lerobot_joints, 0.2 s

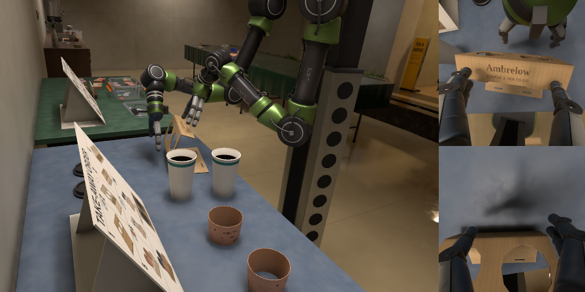R joints -16 16 92 40 -97 110, 536 -19 75, 0 0 -100, 9 -100 0, 119, tips 0 -69 146, 12 68 146, -12 67 147. L joints -38 -3 131 10 -91 125, 420 -1 165, 39 18 -90, 7 -98 -16, 126, tips 0 75 145, 12 -74 147, -12 -74 147. Torso joints 615. Base. Camera 556 1060 520, -22 -89 -39, -97 21 6
{"right_j1.pos": -15.9, "right_j2.pos": 16.4, "right_j3.pos": 91.8, "right_j4.pos": 39.6, "right_j5.pos": -97.1, "right_j6.pos": 109.6, "right_grip.pos": 94, "right_thumb_x.pos": 0.0, "right_thumb_y.pos": -68.6, "right_thumb_z.pos": 145.7, "right_index_x.pos": 11.5, "right_index_y.pos": 67.5, "right_index_z.pos": 146.5, "right_middle_x.pos": -11.5, "right_middle_y.pos": 66.8, "right_middle_z.pos": 147.1, "left_j1.pos": -38.2, "left_j2.pos": -3.2, "left_j3.pos": 130.7, "left_j4.pos": 10.0, "left_j5.pos": -91.3, "left_j6.pos": 125.3, "left_grip.pos": 100, "left_thumb_x.pos": 0.0, "left_thumb_y.pos": 75.4, "left_thumb_z.pos": 145.5, "left_index_x.pos": 11.5, "left_index_y.pos": -74.1, "left_index_z.pos": 146.8, "left_middle_x.pos": -11.5, "left_middle_y.pos": -74.0, "left_middle_z.pos": 146.5, "t1.pos": 614.6, "forward.pos": 0.0, "left.pos": 0.0, "turn_left.pos": 0.0}

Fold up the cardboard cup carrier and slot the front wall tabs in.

{"right_j1.pos": -16.0, "right_j2.pos": 15.9, "right_j3.pos": 90.7, "right_j4.pos": 39.6, "right_j5.pos": -96.2, "right_j6.pos": 108.4, "right_grip.pos": 94, "right_thumb_x.pos": 0.0, "right_thumb_y.pos": -68.5, "right_thumb_z.pos": 145.8, "right_index_x.pos": 11.5, "right_index_y.pos": 67.3, "right_index_z.pos": 146.2, "right_middle_x.pos": -11.5, "right_middle_y.pos": 67.2, "right_middle_z.pos": 147.0, "left_j1.pos": -38.3, "left_j2.pos": -3.0, "left_j3.pos": 130.2, "left_j4.pos": 9.5, "left_j5.pos": -91.5, "left_j6.pos": 125.3, "left_grip.pos": 100, "left_thumb_x.pos": 0.0, "left_thumb_y.pos": 74.2, "left_thumb_z.pos": 145.6, "left_index_x.pos": 11.5, "left_index_y.pos": -74.0, "left_index_z.pos": 146.5, "left_middle_x.pos": -11.5, "left_middle_y.pos": -73.7, "left_middle_z.pos": 146.3, "t1.pos": 614.4, "forward.pos": 0.1, "left.pos": -0.1, "turn_left.pos": 0.0}
